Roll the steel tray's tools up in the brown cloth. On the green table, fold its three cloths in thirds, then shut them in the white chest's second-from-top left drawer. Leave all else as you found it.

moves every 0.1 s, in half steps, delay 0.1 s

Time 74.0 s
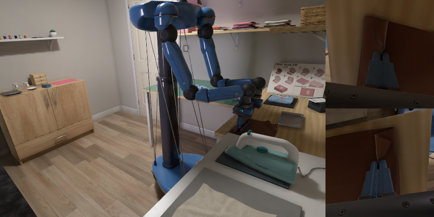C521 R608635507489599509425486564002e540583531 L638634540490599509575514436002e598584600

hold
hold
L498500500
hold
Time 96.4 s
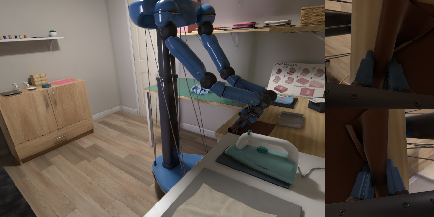C521 R608640518457582537438443553025e563565523 L627640539457582538562557446024e610568580

hold
R498500500500500500510
R498500500500500500508
hold
hold
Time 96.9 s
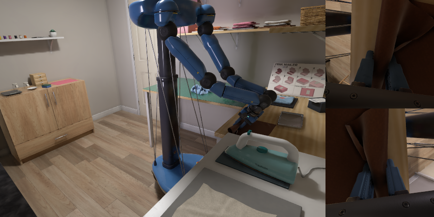C521 R608640518457582538438443554025e563565523 L627640539457582537562557446024e610568580

hold
L500500500500498500505
hold
hold
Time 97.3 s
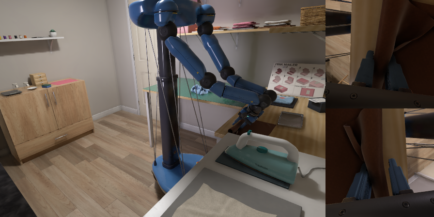C521 R608639518457582538438443553033e563565523 L627640539457582537562557447023e610568580

R500500500498500500506
R506488495495500494500
R513472489491500487523 L500500500500500500500
R515468488484500482500
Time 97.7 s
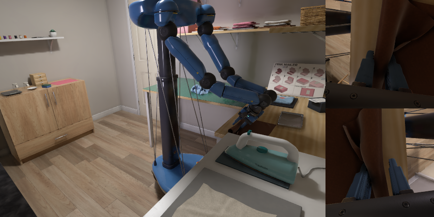C521 R608639518458583536437444554034e562566524 L627640539456582537562557447023e610568580

R509476493479500476500
R502490498477500474500
R498500500477500474500
R498504502479500476500
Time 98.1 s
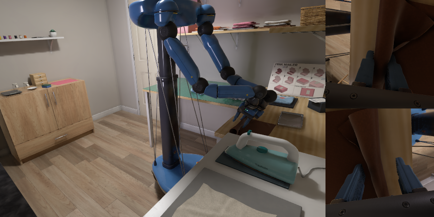C521 R611634516475594521428467562056e548576531 L627640539457582537563557447023e610568580

R498504502479500476500
R498502502479500476500
R496502502479500476500
R496502502479500474500
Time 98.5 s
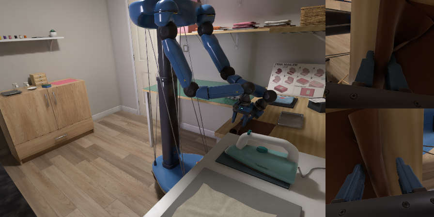C521 R610634516493600506424491565056e536582536 L627640539456582537562557447023e610568580

R498500502479500474500
R498500502479500476500
R498500502477500476500
R496500502477500476500
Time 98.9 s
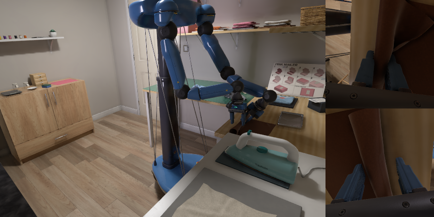C521 R610634517510599492425513565056e526584540 L627640539457582537562557447023e610568580

R496498502479500476500
R498498502479500476500
R498498502479500474500
R496498502479498474500
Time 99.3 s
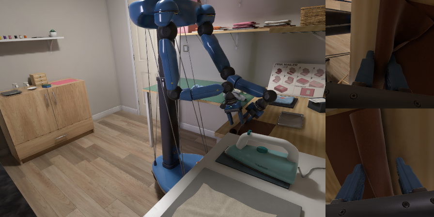C521 R609634517530592474430540560056e511586544 L627640539457582537562557447023e610568580

R496498502479500476500
R500506500479500474500
R506512495477500474500
R508514495486500483500
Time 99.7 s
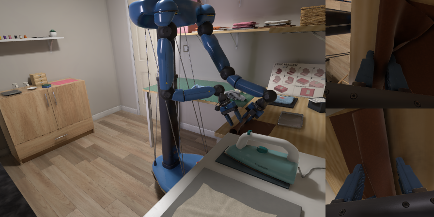C521 R609634517545581462439559553056e503586544 L627640539457582537562557447023e610568580

R508510495
R505508493
R506508495500500500500
hold
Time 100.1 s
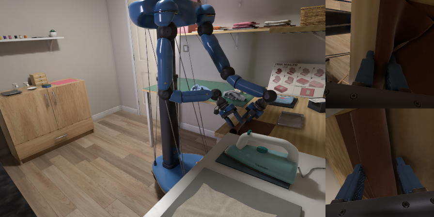C521 R610637516551575457443567549056e501586544 L627640539457582537562557447023e610568580

hold
L500498500
hold
R500500500500500500496
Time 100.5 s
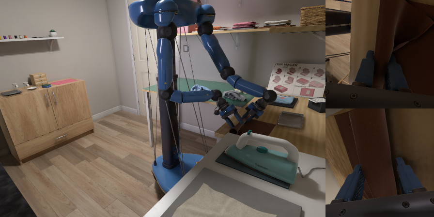C521 R611637516551575457444567549056e501586544 L627640539457582537562557447023e610568580

R500502500
hold
R500504498
hold
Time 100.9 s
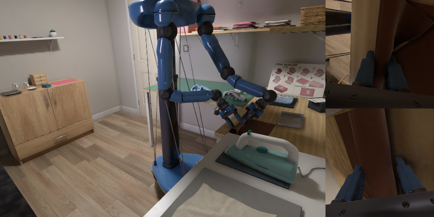C521 R611637516551574457444567549056e501586544 L627640539457582537563557447023e610568580

R502504498500500500496
hold
R502502500500500500496
R502504500
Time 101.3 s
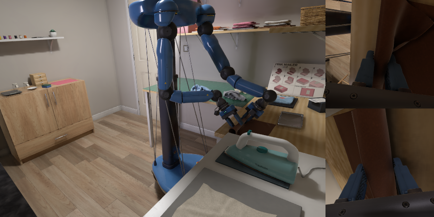C521 R611638516551575457443567549048e502586544 L627640539457582537563557447023e610568580

R502502500500500500496
R500502500
R500502500500500500496
hold
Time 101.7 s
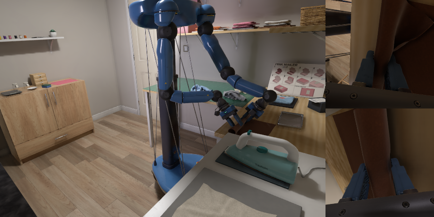C521 R611639516551575457443567549037e502586544 L627640539457582537563557447023e610568580

R500500500500500500496
hold
R500500500500500500496
hold
